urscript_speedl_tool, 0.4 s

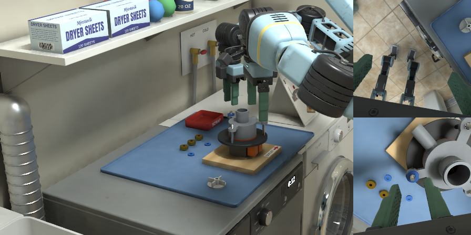R 145 609 1765, 0 100 0, 43 0 -90, 34. L 174 488 1344, 0 100 0, -10 0 100, 110. Base. Camera 794, -2 35 94, 100 5 0

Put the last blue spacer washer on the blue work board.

speedl(in_tool([0.000, 0.000, 0.006, 0.00, 0.00, -0.02]), a=5) # right
rq_move(176) # right
speedl(in_tool([0.000, 0.000, 0.000, 0.00, 0.00, 0.00]), a=5) # left
rq_move(0) # left
set_base([0.000, 0.000, 0.000])
